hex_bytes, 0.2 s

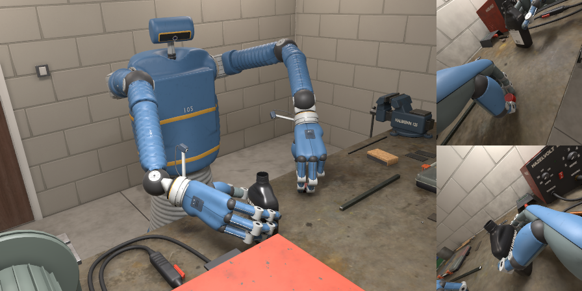R 94 574 910, 89 35 31, 33 0 -94, 110, tips 27 8 198, 37 143 200, 7 144 199, -22 142 193. L 281 665 1199, 0 100 0, -2 0 100, 29, tips 27 -48 197, 42 -100 199, 11 -104 199, -19 -68 90. Camera 1594, -2 38 92, 100 5 0

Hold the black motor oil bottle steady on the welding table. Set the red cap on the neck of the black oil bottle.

8147F780280080080061F8008008008008008008008008008008008007FA803802800800800E93800800800800800800800800800800800800
